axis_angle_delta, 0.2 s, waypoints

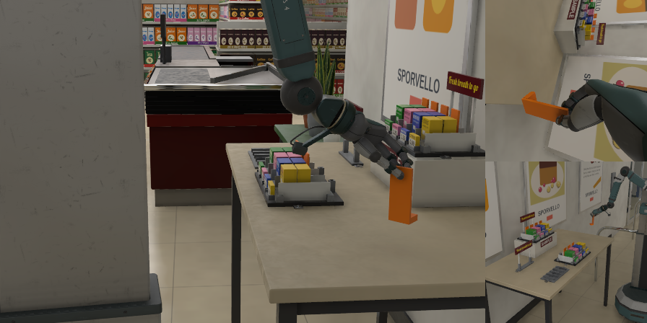R 7 -589 1058, -55 -51 -66, 66 -75 3, 2, tips 15 38 125, 21 56 125, 4 55 125. Base. Camera -1019 -81 1348, 95 -19 -24, -20 -98 1

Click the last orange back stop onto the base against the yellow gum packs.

position: 0.1 0.0 0.0; rotation: -0.04 0.20 0.98 0.1; gripper: 0.0; thumb: 0.0 0.5 -0.1; index: 0.0 -0.3 -0.1; middle: 0.1 -0.2 -0.1
base: 1.7 0.0 -0.6
